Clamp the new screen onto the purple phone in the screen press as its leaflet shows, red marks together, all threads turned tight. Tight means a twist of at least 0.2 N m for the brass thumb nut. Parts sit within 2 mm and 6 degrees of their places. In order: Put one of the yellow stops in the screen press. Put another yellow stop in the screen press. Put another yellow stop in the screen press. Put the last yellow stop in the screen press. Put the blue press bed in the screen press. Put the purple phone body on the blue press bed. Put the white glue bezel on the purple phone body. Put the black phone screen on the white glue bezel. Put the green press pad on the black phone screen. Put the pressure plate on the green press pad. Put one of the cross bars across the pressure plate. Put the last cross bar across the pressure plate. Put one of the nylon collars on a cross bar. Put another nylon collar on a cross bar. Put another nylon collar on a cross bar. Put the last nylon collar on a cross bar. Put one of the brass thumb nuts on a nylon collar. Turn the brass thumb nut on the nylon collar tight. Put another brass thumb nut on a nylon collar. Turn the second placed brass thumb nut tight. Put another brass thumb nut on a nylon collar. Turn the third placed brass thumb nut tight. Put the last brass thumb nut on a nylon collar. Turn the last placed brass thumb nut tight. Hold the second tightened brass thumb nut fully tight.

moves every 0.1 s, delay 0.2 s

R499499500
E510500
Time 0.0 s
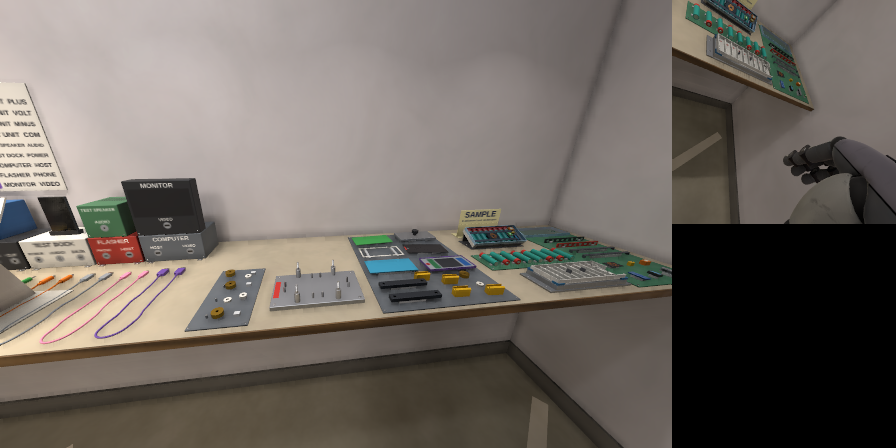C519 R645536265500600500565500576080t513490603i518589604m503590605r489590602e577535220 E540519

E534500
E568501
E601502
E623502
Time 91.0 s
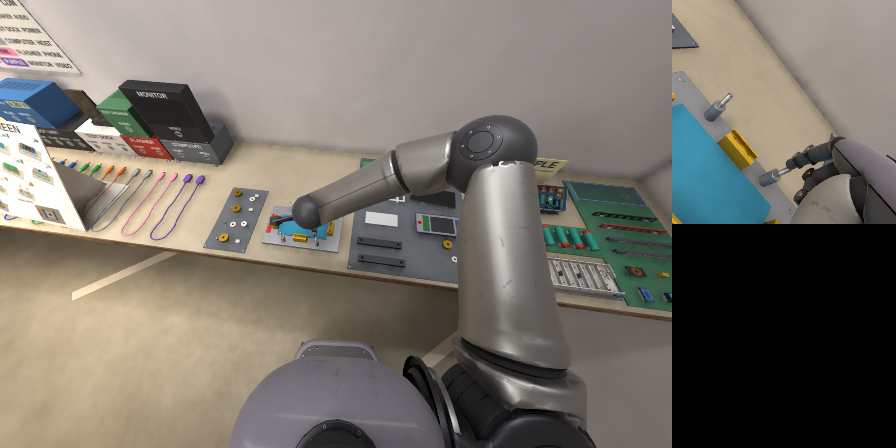C558 R488631338500600502514498599060t513489603i513588604m505536562r492534555e544542298 E502558

R571501501
R571501501
R571501501
R571501501e553503466
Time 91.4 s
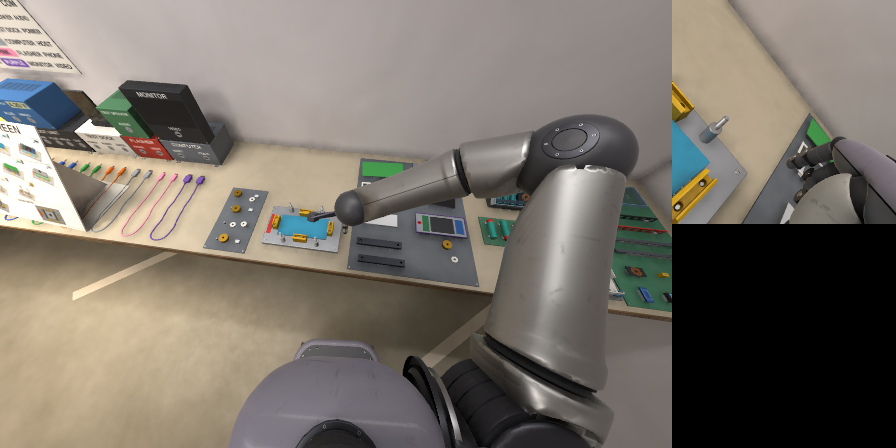C558 R510630338500600502514498599060t513489603i513589604m505536562r492534555e562540292 E502558

R571501501499501500500e550505463
R571501501
R570502501
R569504501
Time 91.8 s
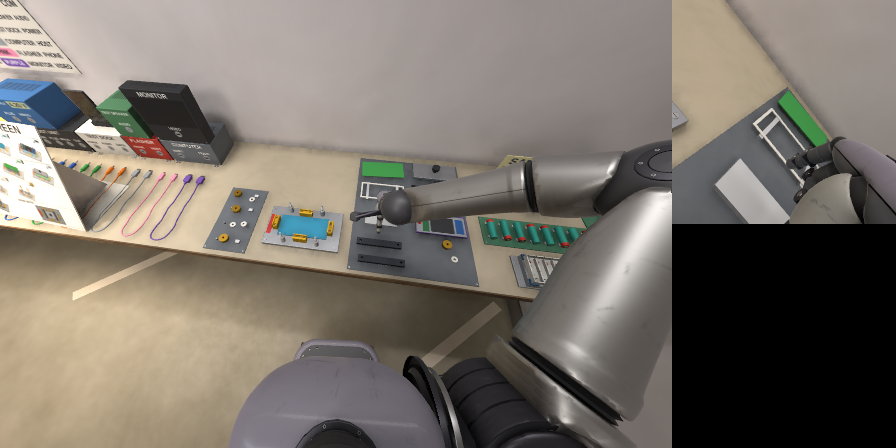C558 R533630339500600502514498599060t513490603i513589604m505536562r492534555e579540282 E502558

R566508501
R562512501e525512472
R554514501e519513479
R543515501e514512486
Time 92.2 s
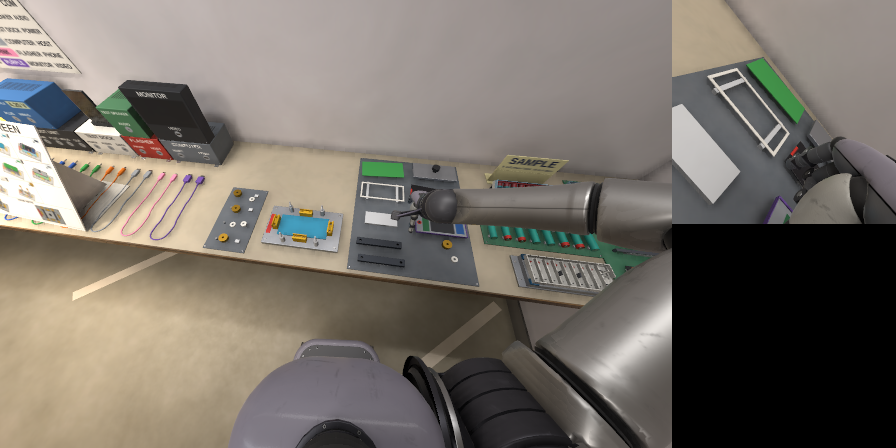C558 R555631339500600501515499599060t513490603i513589604m505536562r492534555e591541270 E502558

R528511500e508508492
Re504505496
hold
hold
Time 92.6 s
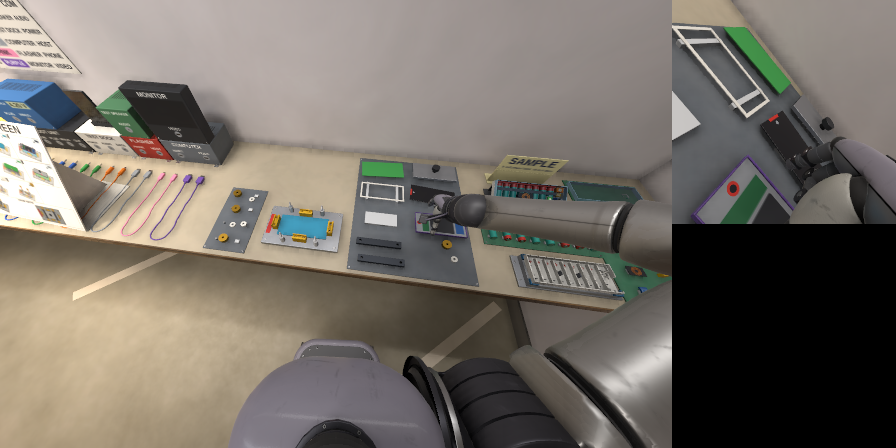C558 R570636339500600501515499599060t513490603i513589604m505536562r492534555e596545264 E502558

hold
R500503500
R500507501499501500500
R500513501
R500517501
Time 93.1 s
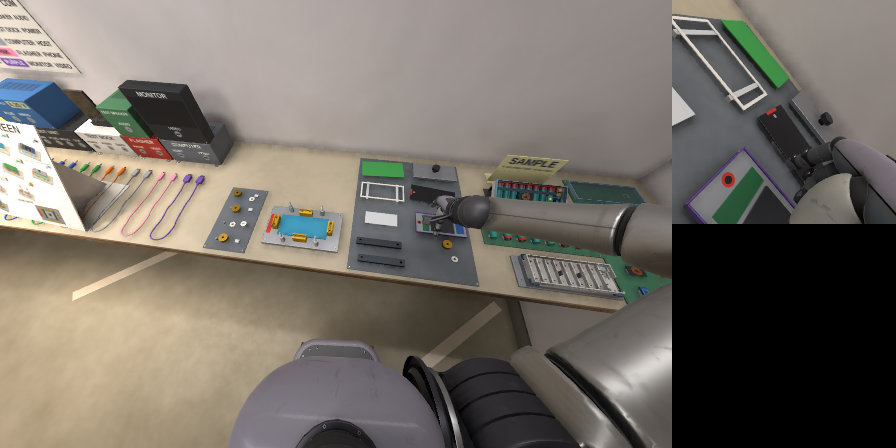C558 R572637339500600501515499599060t513490603i513589604m505536562r492534555e596546264 E502558

R499517500
R499515500t500504501i500496501
R499509499t500511501i500489501
R499504499500499500500t500512501
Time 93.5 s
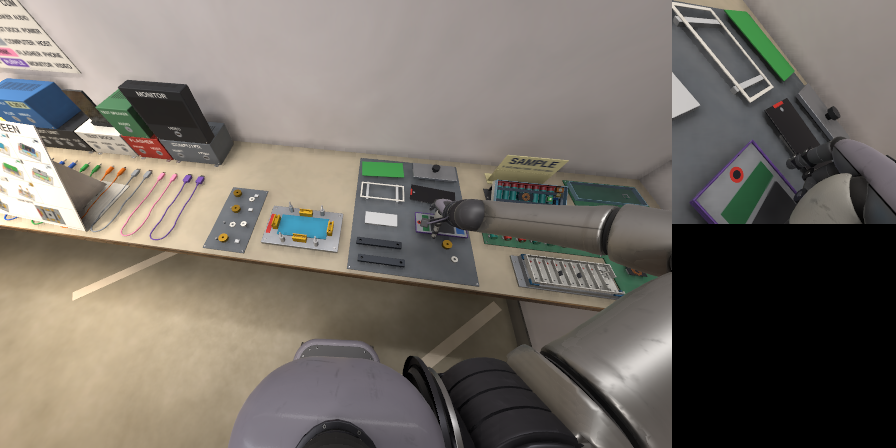C558 R572642339500600500516500599060t513490603i513589604m505536562r492534555e596548266 E502558

Rt500506500i500494500
Rt500504501i500494501
Rt500518501i501479501m500500498r500500498
Rt501532499i502467498m500500497
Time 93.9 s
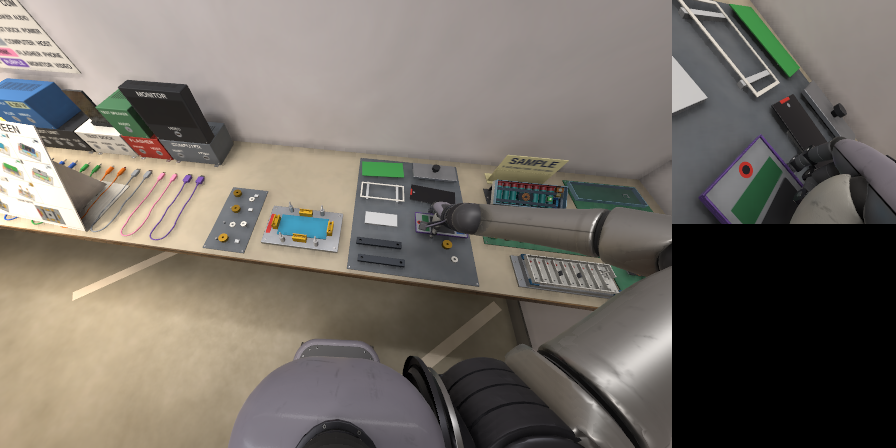C558 R572644339500600500515500599047t513499604i513580605m505536562r492534555e596550267 E502558

Rt502537496i503464495r500500497
Rt502537496i502464495m500500497
R499500500r500500498
Rm500500497r500500498
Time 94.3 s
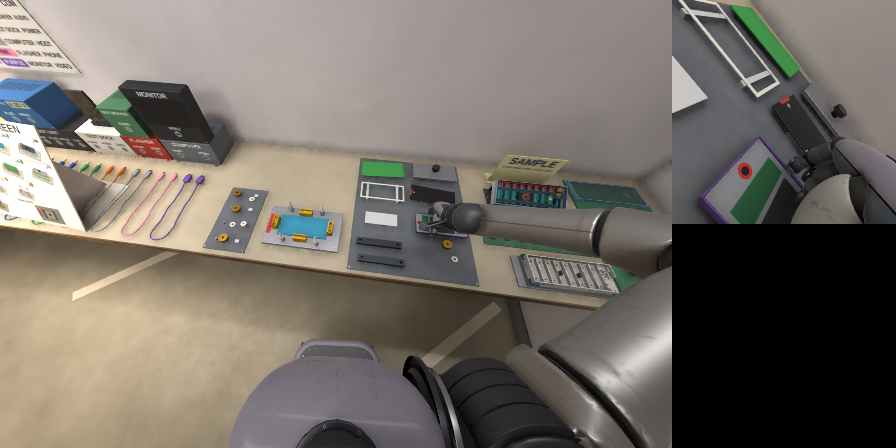C558 R572644339500600500515500599045t513500605i514578606m505537560r492534553e596550267 E502558

Rr500500498
hold
R500491500m500500498r500500498
R500477500e501487491
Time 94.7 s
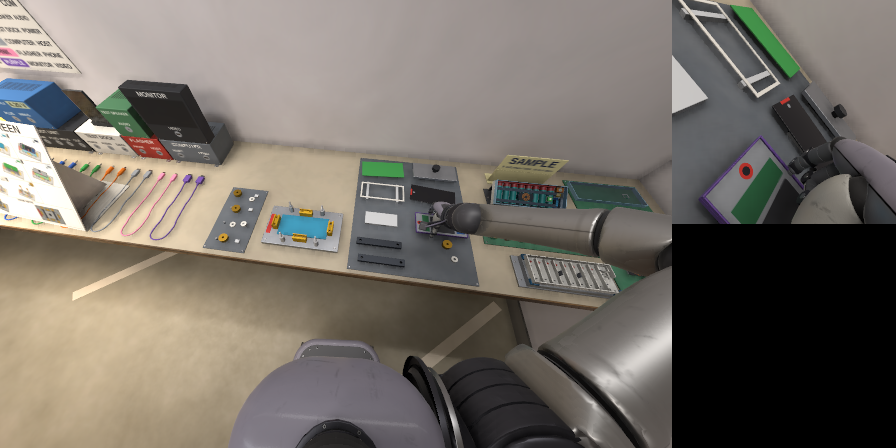C558 R572644339500600500515500599044t513500605i512578605m505537556r492534551e596550267 E502558

R498460500e498475486
R495447499501501500500m500501498r500501498
R485442499
R472444499
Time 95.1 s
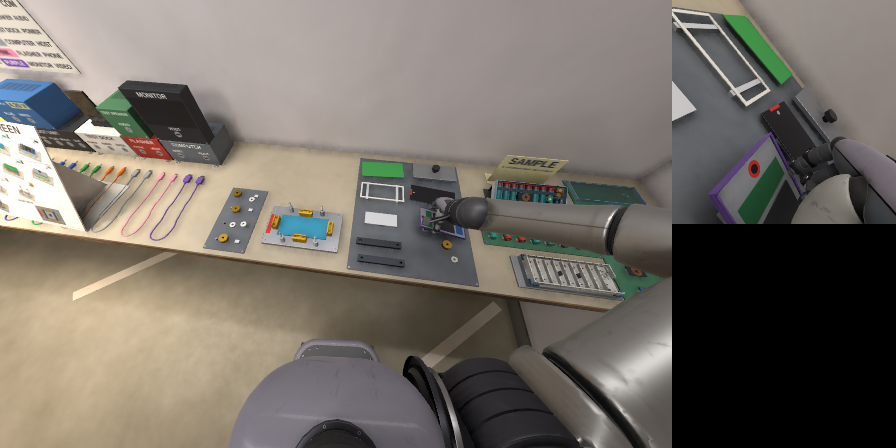C558 R572637339499600500515500599044t513500605i512578605m505537555r492534549e596547265 E502558

R456454499
R442468498499500499500r500501499
R432480498e471481525
R426489498
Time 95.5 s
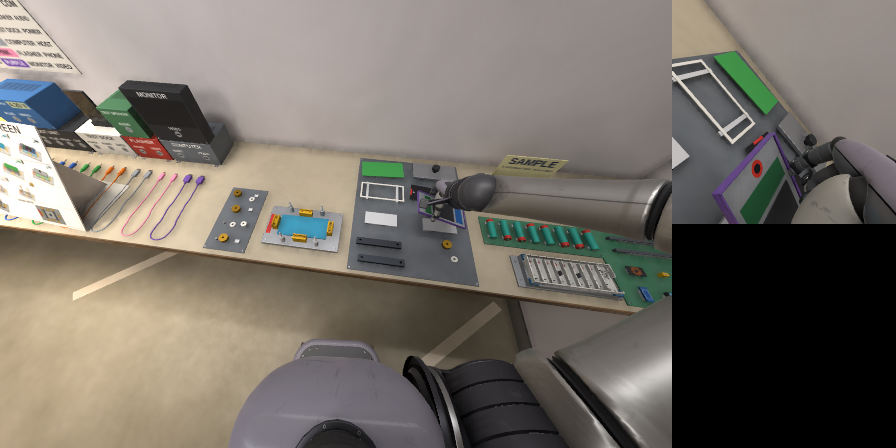C558 R563620340500600501516499599045t513500605i512578605m505538553r492535547e592535262 E502558

R423493499
R422495499
R421496498
R421496498
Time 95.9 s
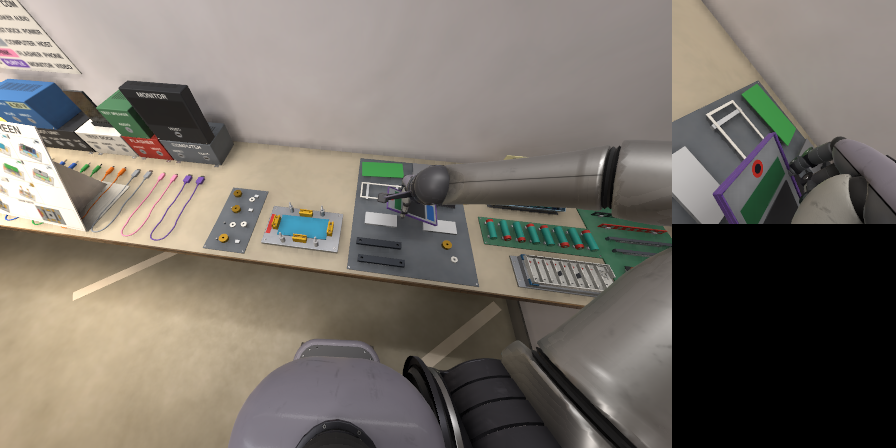C558 R540617339500600500516499599045t513500605i512578605m505538553r492536546e581529271 E502558

R421496498t501537496
R421496498e445500527
R421497498
R422497498
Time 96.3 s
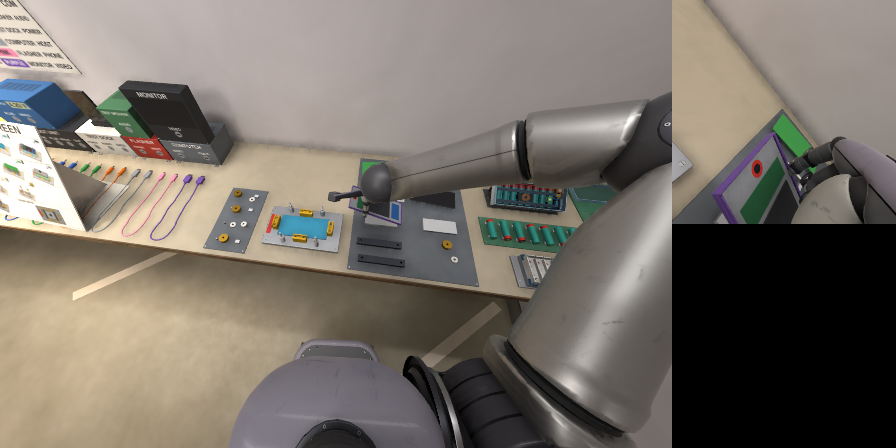C558 R516616339501600500516499599045t513500605i512578605m505538553r492536546e565526282 E502558

R422497498
R422498497
R425503497
R430511497
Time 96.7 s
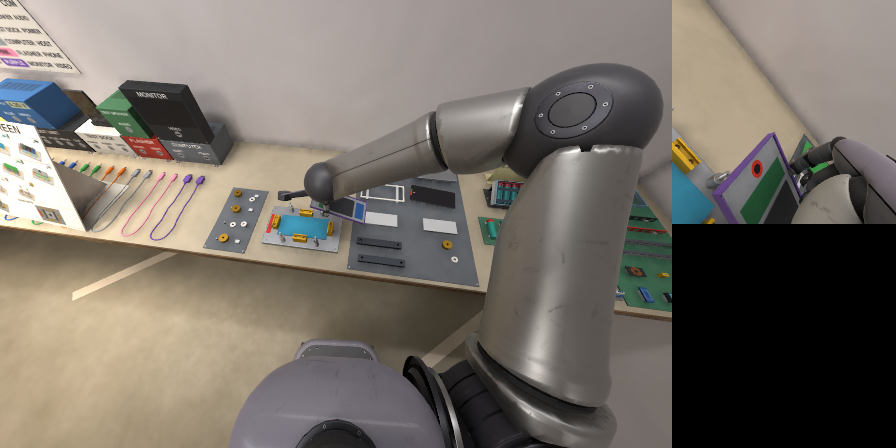C558 R492615340500600500516500599045t513500605i512578605m505538553r492536546e547527289 E502558

R444521498t500537496
R462530498
R479528499
R491519499
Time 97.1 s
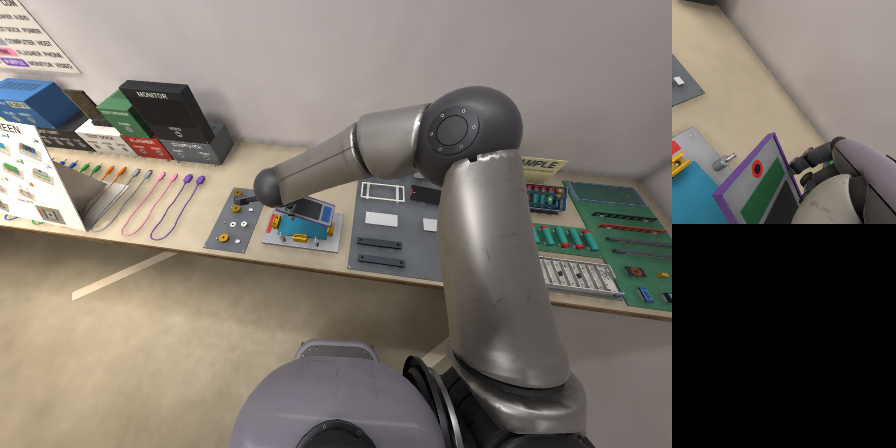C558 R471619339501600500516500599045t512500605i512578605m505538553r492536546e529533293 E502558

hold
hold
hold
hold
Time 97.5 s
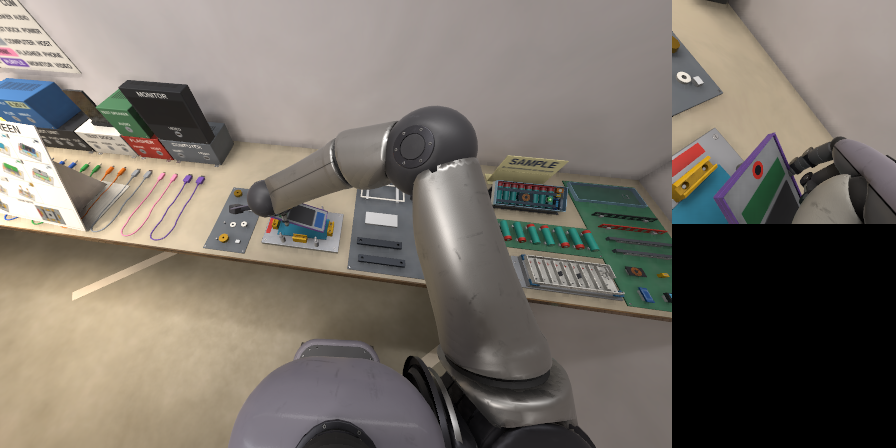C558 R467625339500600500516500599045t511500605i512578605m505538553r492536546e522538295 E502558

R500487500
R501474500
R501462500
R506458499
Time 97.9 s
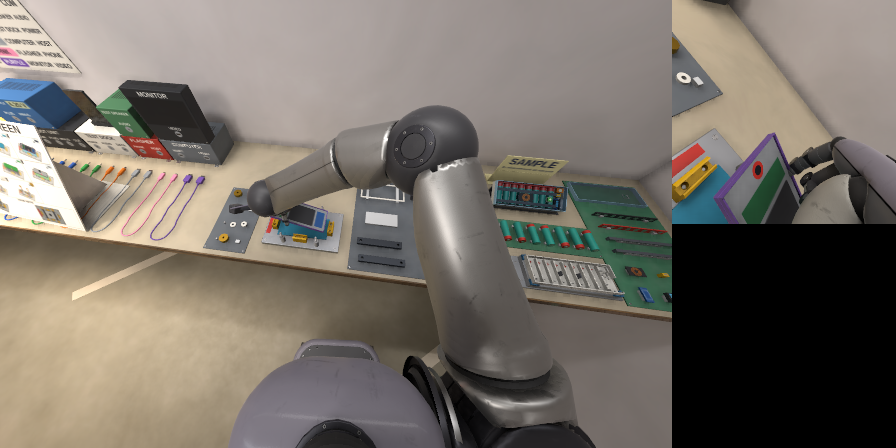C558 R467624339500600500516500599045t511500605i512578605m505538553r492536546e523538294 E502558

R524467500
R545479501
R562491502
R571496503
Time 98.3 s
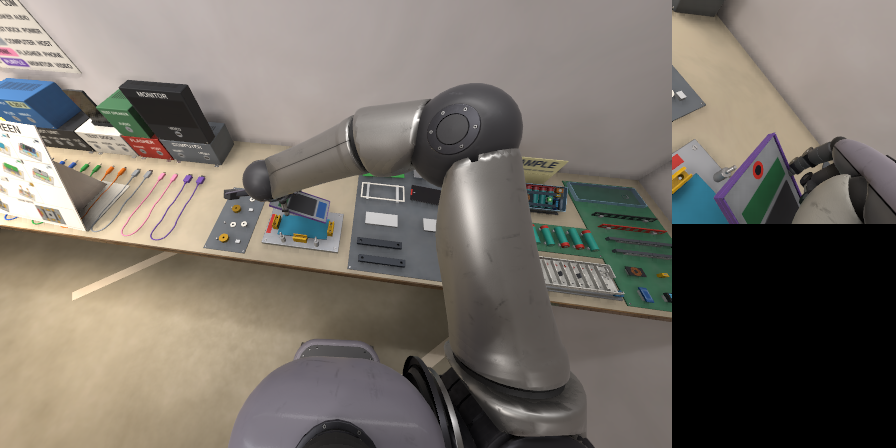C558 R471612340500600501516499599045t511500605i512578605m505538553r492536546e528532292 E502558

R573498503
R574499503t503536496
R574499502
R574500502
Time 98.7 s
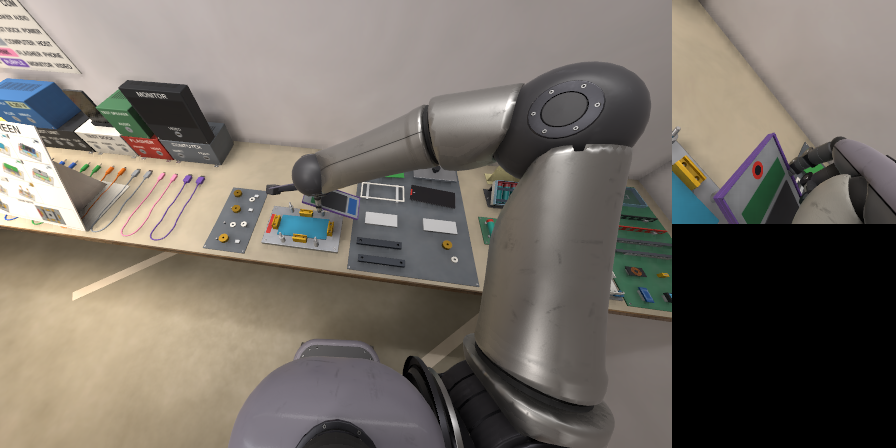C558 R493611341500600501516499599045t511500605i512578605m505538553r492536546e544527289 E502558

R574499502
R574499503
R573499503
R573499503
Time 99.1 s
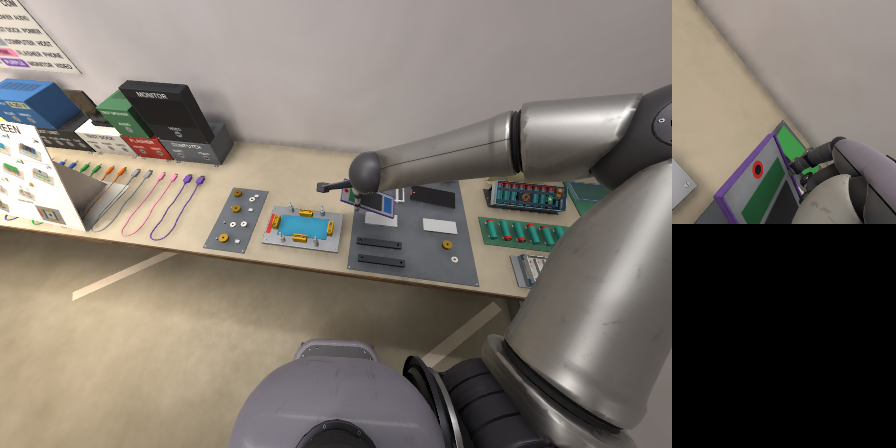C558 R516611342500600501516499599045t512500605i512578605m505538553r492536546e563526282 E502558

R573499502
R573500503
R573500503e541518465
R570503503
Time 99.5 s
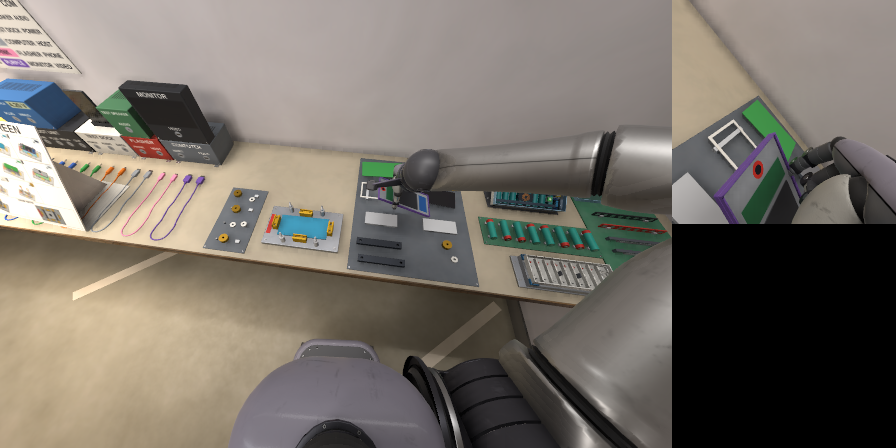C558 R540611342500600501516500599045t512500605i512578605m505538553r492536546e579528272 E502558

R558514502
R543527501
R525537501
R511542500
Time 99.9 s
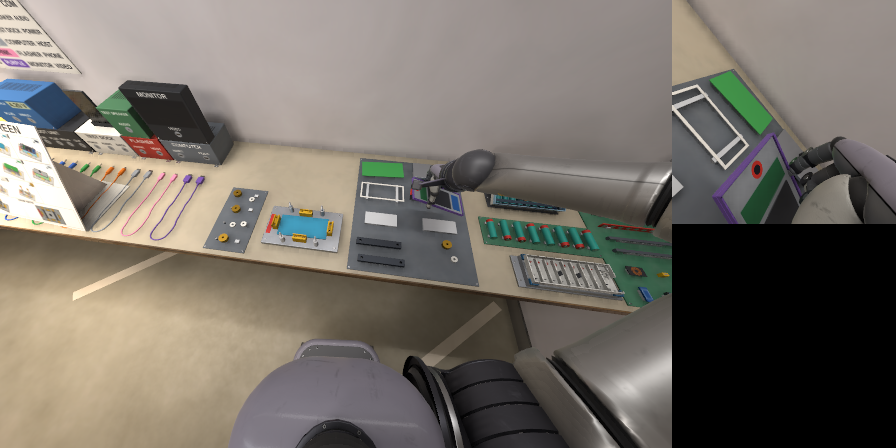C558 R561613344500600501516499599045t512500605i512578605m505538553r492536546e591534262 E502558

R503544500
R500544499
R499542499e503525515
R499537499e503524513
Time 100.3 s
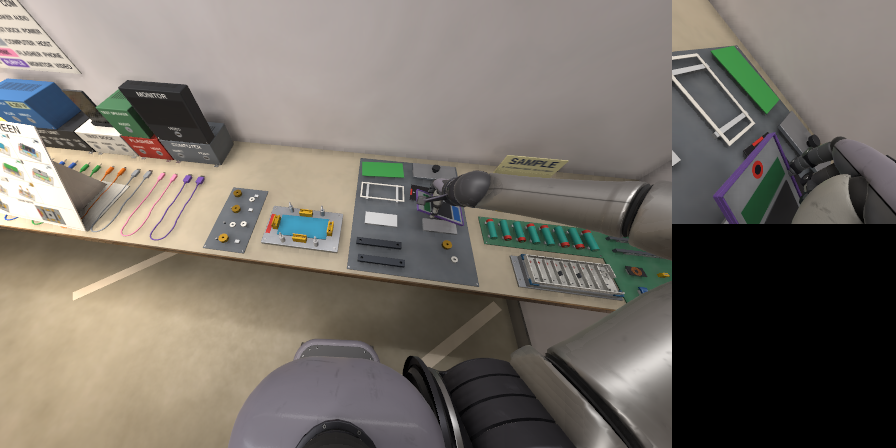C558 R566627344500600500516500599045t512500605i512578605m505538553r492536546e593540265 E502558

R499526499500500500500e502518509
hold
hold
hold
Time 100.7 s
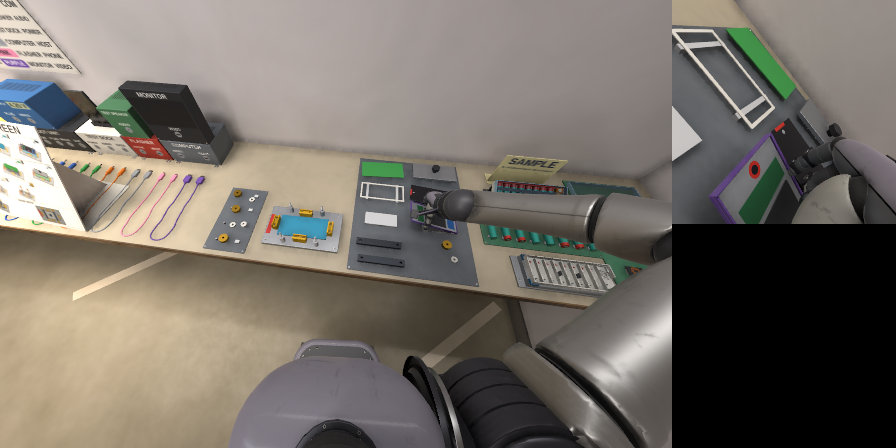C558 R566638343500600500516500599045t512500605i512578605m505538553r492536546e594548269 E502558

hold
R499499500
R499501500
R499503500
R499505500
R499506499
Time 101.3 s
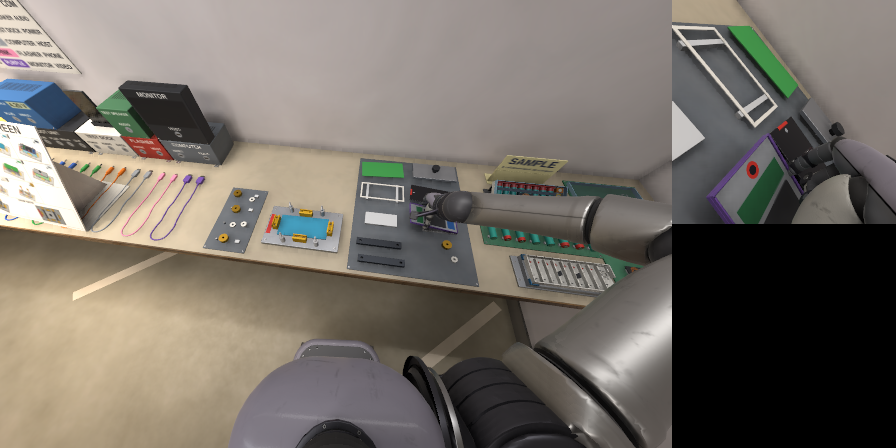C558 R566639344500600500516500599045t512500605i512578605m505538553r492536546e594549270 E502558

R499506499
R499506499
R499506500
R499506500
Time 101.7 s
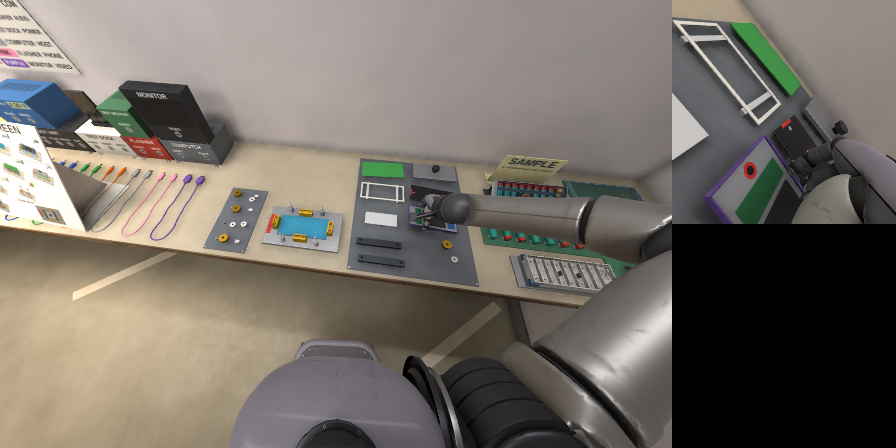C558 R566641344500600500516500599045t512500605i512578605m505538553r492536546e594550271 E502558

R499505500
R499504499
R499503499
hold
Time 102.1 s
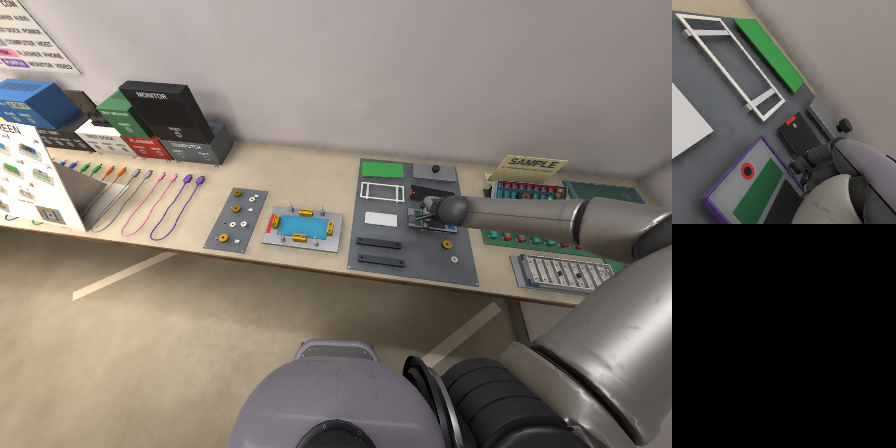C558 R566643344500600500516500599045t512500605i512578605m505538553r492536546e594551271 E502558

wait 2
Rt501519500i502481500
Rt501500500i500499500
Rt500499500i500501500
Rt500498500i500502500
Rt500497500i500503500
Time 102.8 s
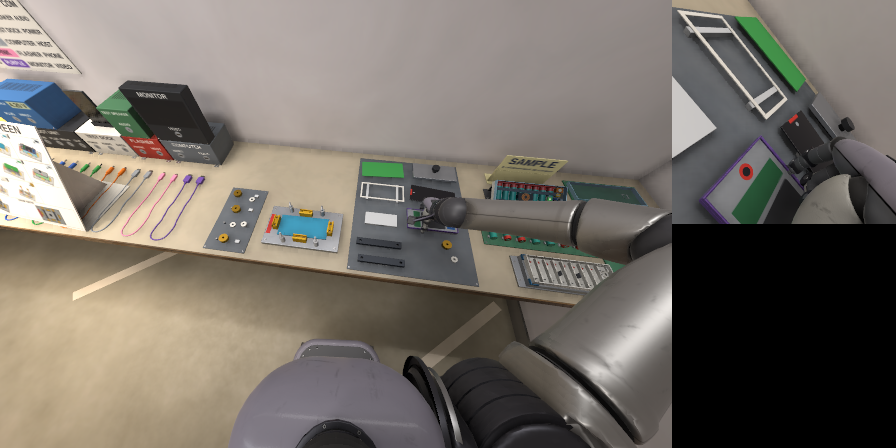C558 R566644344500600500516500599047t512498604i512579605m505538553r492536546e594552272 E502558

Rt500493499i500508499m500499502r500499502
Ri500508499m500500505r500499504
Rt501496499i501505499m500499506r500499504
Rm500500505r500499505
Rt501499500m500500504r500499505
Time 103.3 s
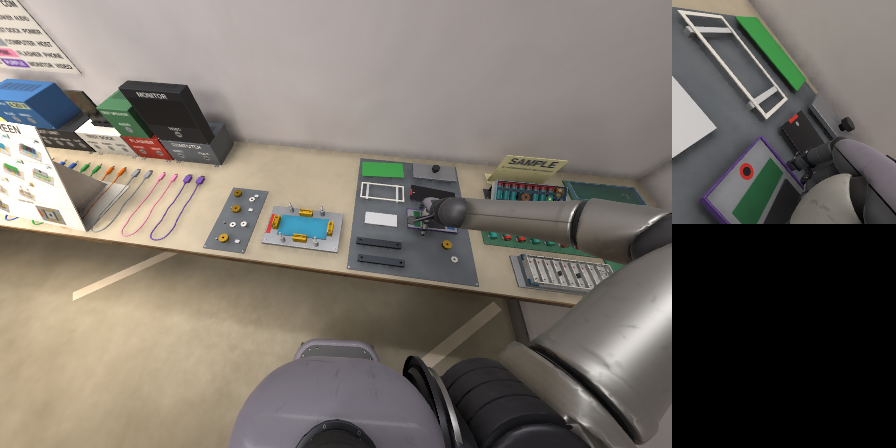C558 R566644344500600500516500599059t512491604i512588604m505537556r492535549e594552272 E502558

Rm500500503
hold
Rr500500501
hold
hold
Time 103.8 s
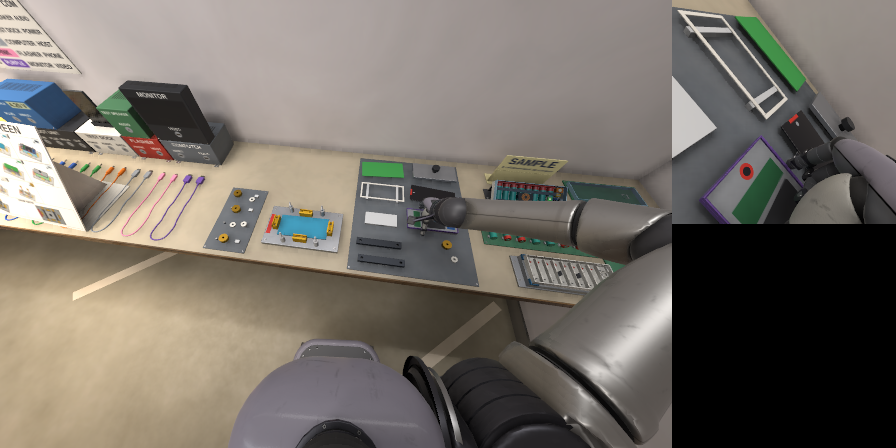C558 R566644344500600500516500599060t513490603i513589604m505537562r492534555e594552272 E502558

hold
R499489500
R499479500
R499471500
R499470499e501483488
R499478499
hold
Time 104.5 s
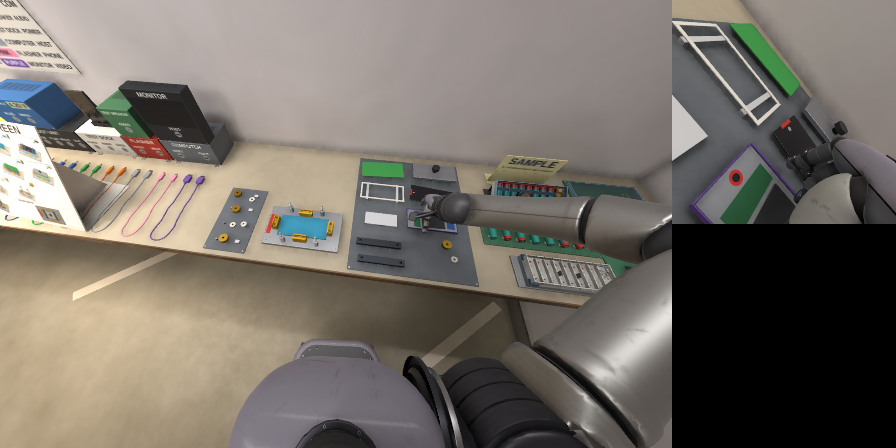C558 R566640344500600500516500599060t513490603i513589604m505537562r492534555e594549270 E502558

hold
hold
hold
R514501497
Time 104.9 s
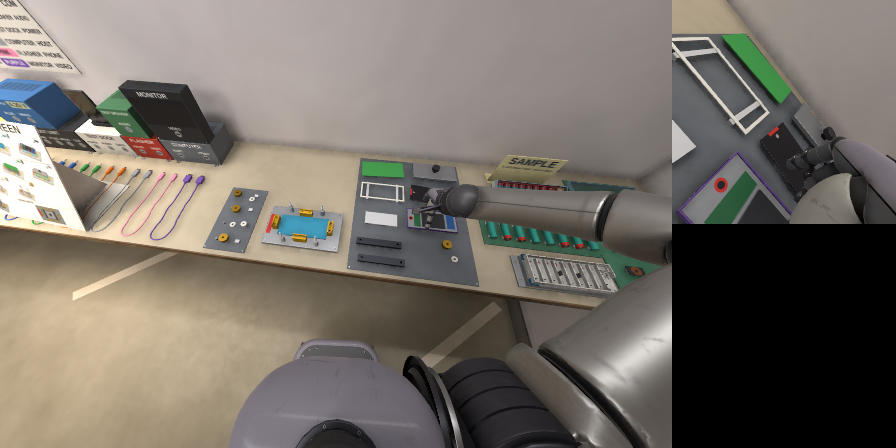C558 R566634344500600500516500599060t513490603i513589604m505537562r492534555e594546268 E502558

R528504495500499500500
R540506494
R540506494
R529504495
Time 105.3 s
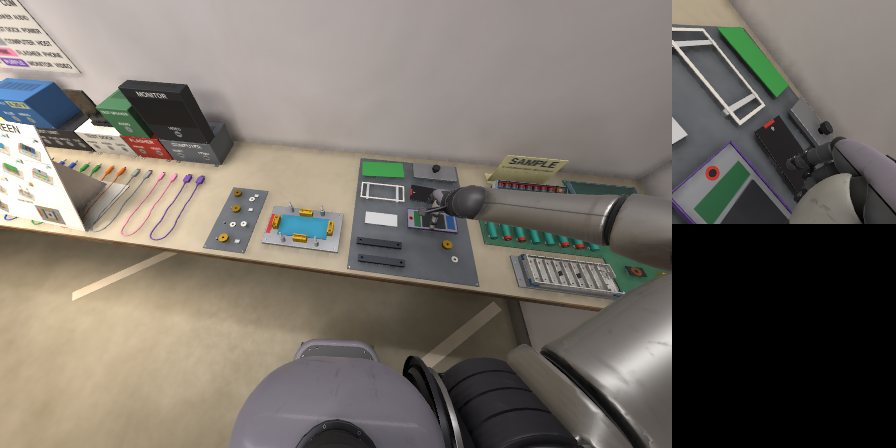C558 R571635343500600500515500599060t513490603i513589604m505537562r492534555e595546266 E502558

hold
hold
hold
hold
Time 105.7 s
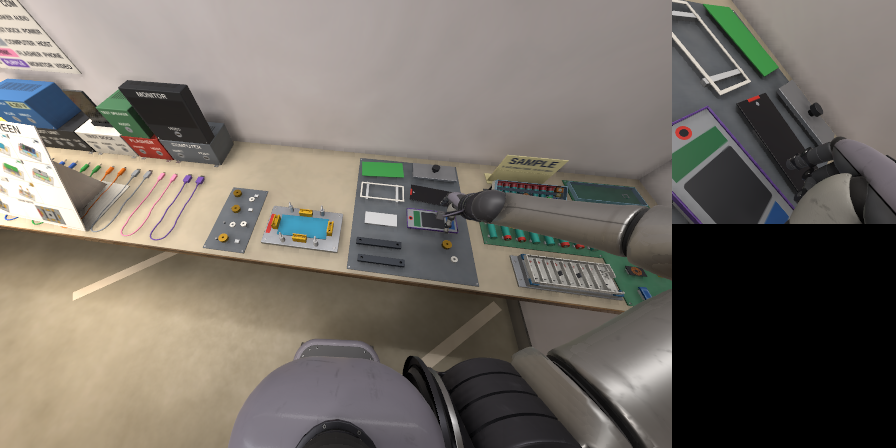C558 R580636341500600500515500599060t513490603i513589604m505537562r492534555e597547262 E502558

R499503499
R499507498501500500500
R499513497
R499517498
R499518499
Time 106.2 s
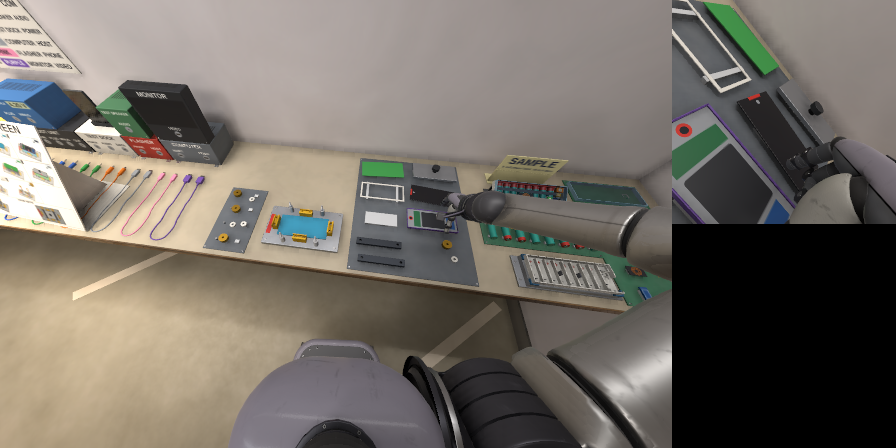C558 R580637341500600500515500599060t513490603i513589604m505537562r492534555e598547262 E502558

R499515500t500504501i500496501
R499510500t500511501i500488501
Rt500512501i500489501
Rt500505500i500496500
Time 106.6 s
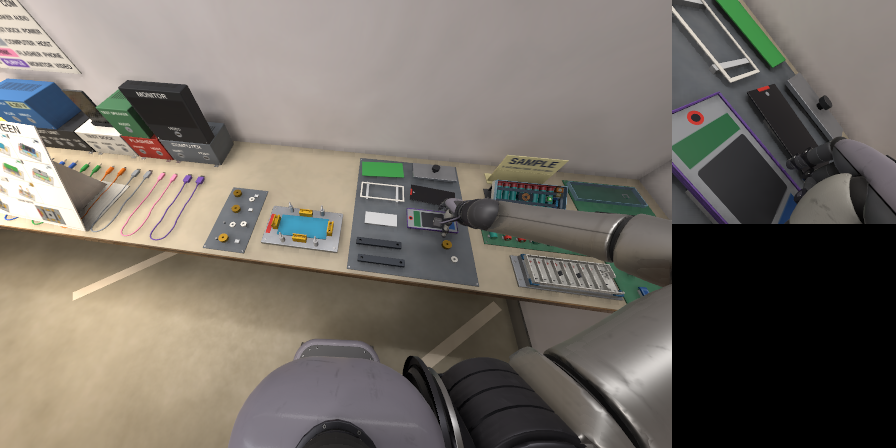C558 R580643341500600501515499599059t513490604i513588604m505537562r492534555e598551263 E502558

Rt500505501i500494501
Rt500518501i501480501m500500498r500500498
Rt501532499i502467498m500500497
Rt502536497i503464495r500500497
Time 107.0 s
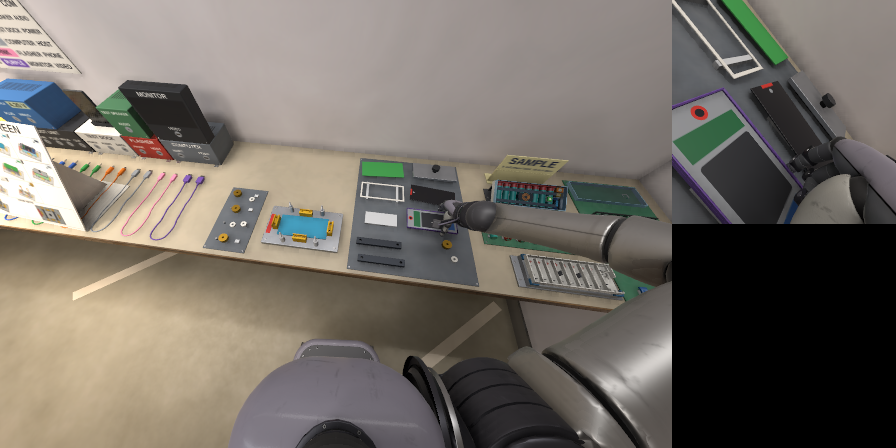C558 R580644341500600501515499599047t513498604i513580605m505537562r492534555e598552264 E502558

Rt502537496i503463495m500500497
Rr500500498
Rm500500497r500500498
Ri502463494r500500498
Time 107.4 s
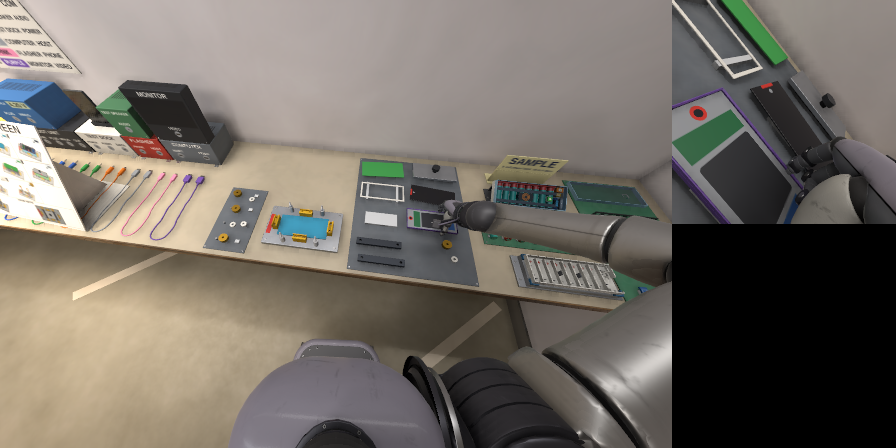C558 R580644341500600501515499599045t513500605i513578606m505537559r492534552e599552264 E502558

hold
R499492499m500500498r500500498e501497496
R500478499e500488492
R498462499e498477488
R496449500m500501498r500501499e495468486
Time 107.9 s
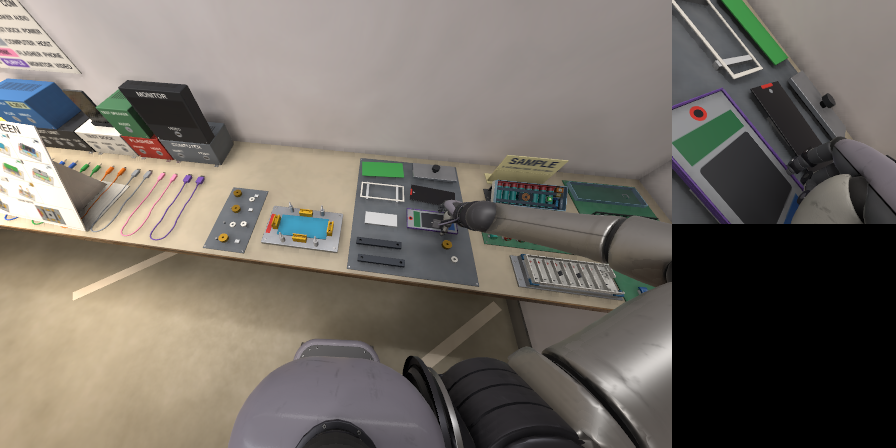C558 R580644341500600501515499599044t513500605i513578606m505537556r492534550e599552263 E502558

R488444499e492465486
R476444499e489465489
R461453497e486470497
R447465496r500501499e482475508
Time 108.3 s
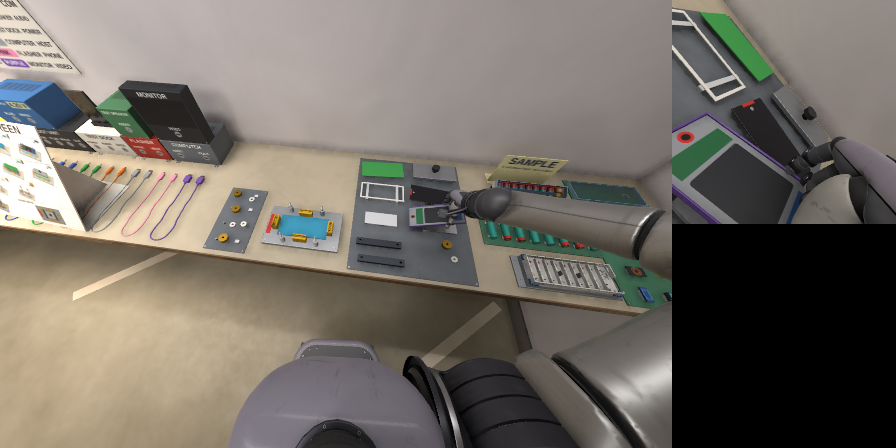C558 R579631341500600501515499599045t513500605i513578605m505537553r492534548e598544259 E502558

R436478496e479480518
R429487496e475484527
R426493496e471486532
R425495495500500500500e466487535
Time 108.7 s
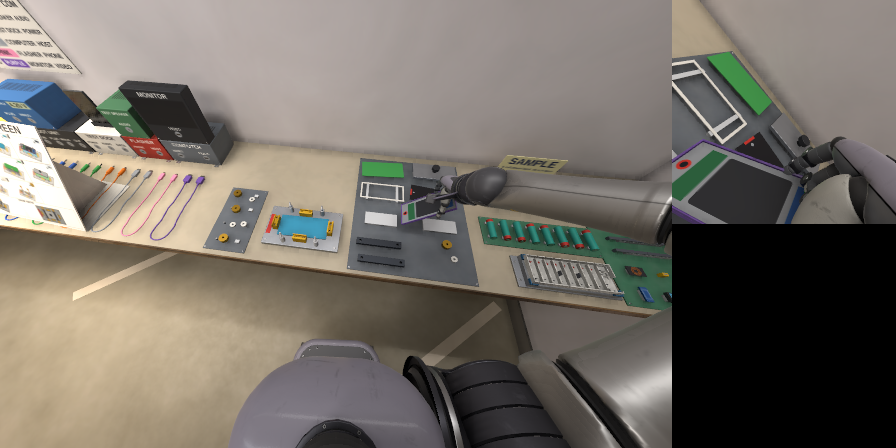C558 R565618340500600501515499599045t513500605i512578605m505538553r492535547e593535260 E502558

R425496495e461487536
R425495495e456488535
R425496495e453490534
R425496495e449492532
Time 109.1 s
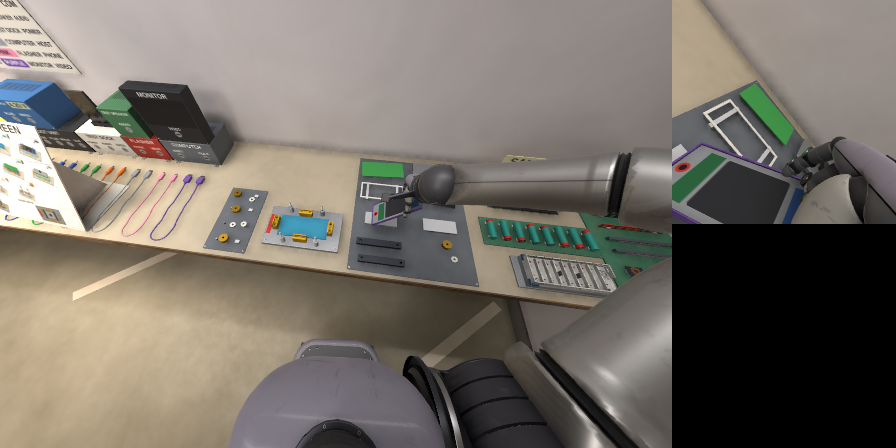C558 R542616339501600501515499599045t513500605i512578605m505538553r492536547e583531271 E502558

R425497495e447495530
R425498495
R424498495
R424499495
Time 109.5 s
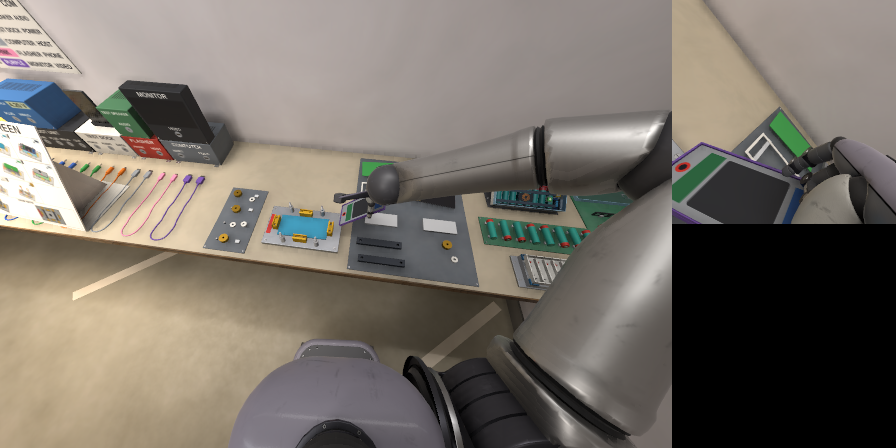C558 R519615338501600501515499599045t513500605i512578605m505538553r492536547e567527281 E502558

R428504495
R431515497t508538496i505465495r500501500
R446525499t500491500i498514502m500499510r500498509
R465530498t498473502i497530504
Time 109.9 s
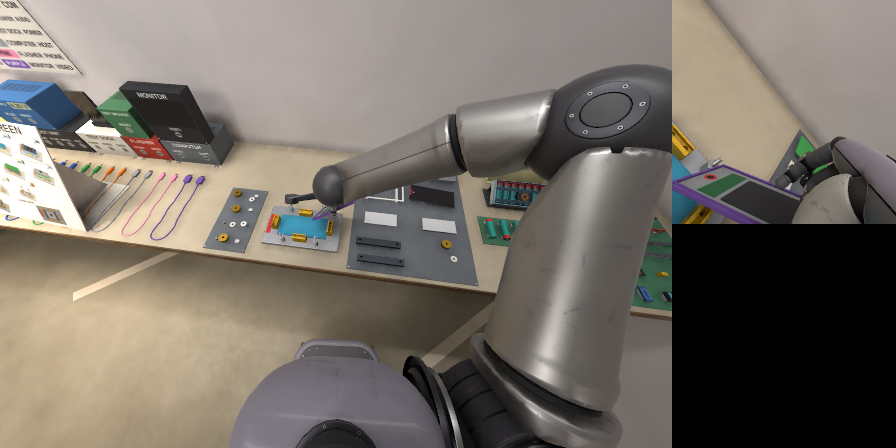C558 R495614338500600501515499599009t512522604i514551603m505538553r492536547e548528290 E502558

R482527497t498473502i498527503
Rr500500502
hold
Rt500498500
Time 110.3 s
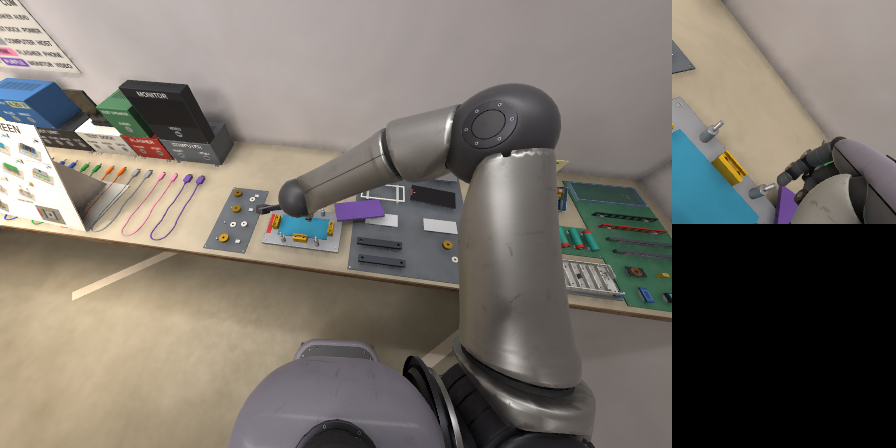C558 R482623337501600501515499599030t513510604i513570605m505536562r492533555e536534294 E502558

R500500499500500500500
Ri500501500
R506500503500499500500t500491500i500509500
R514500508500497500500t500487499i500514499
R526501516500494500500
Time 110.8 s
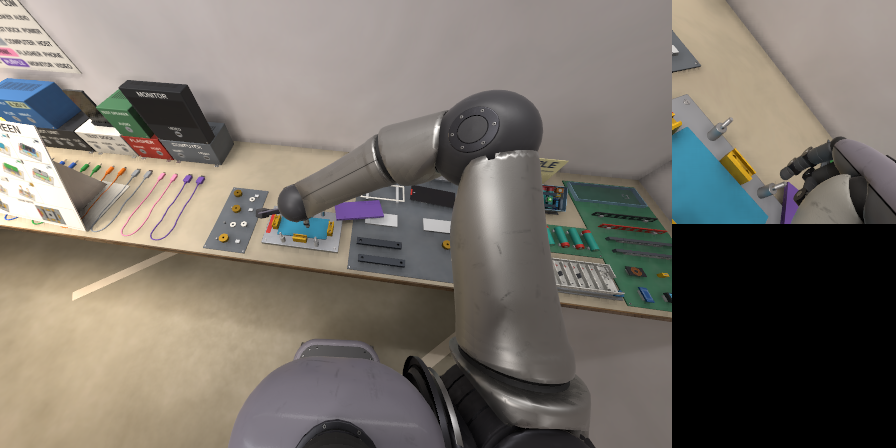C558 R481625337500600501515499599039t513504604i513574605m505537563r492534556e535535295 E502558

R536502521500492500500t500494499
R543503526499491500500
R546504527498491500500
R545506527496491501500
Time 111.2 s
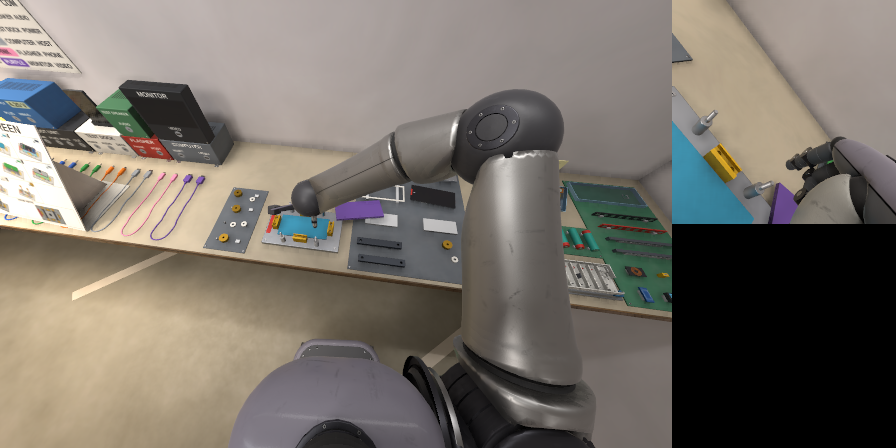C558 R488625341500600501510499599058t513491604i513588604m505537563r492534556e541535295 E502558

R544509526494491501500
R539514522492492501500
R534519518491493500500
R526522512492495500500
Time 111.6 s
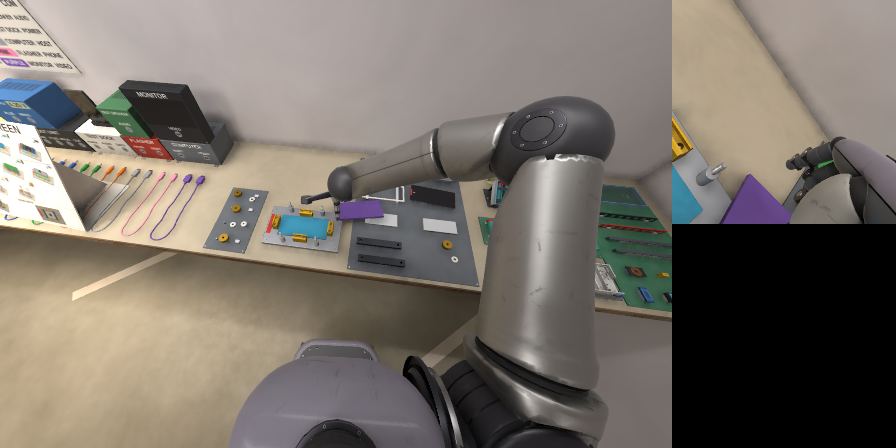C558 R502627349500600497500503600059t513490603i513588604m505537563r492534556e552536294 E502558

R520522508494496500500
R513517504496497500500
R507510502
hold
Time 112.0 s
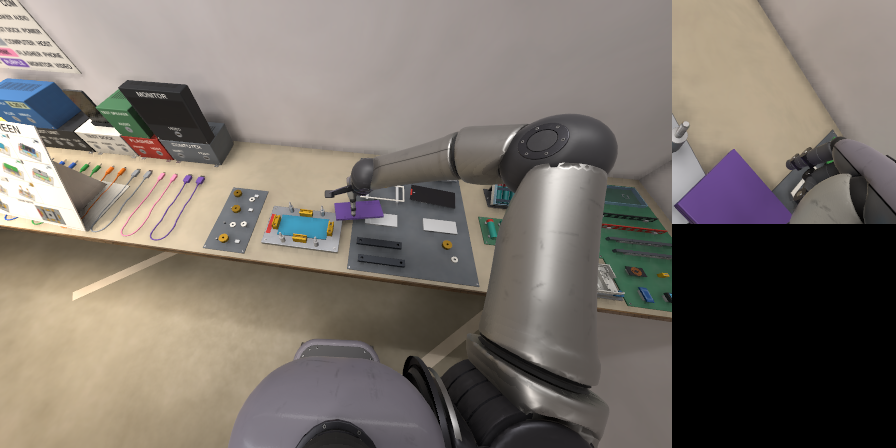C558 R512634353500599488493512599059t513490603i513588604m505537563r492534556e557541295 E502558

R500500500
hold
hold
R499501499
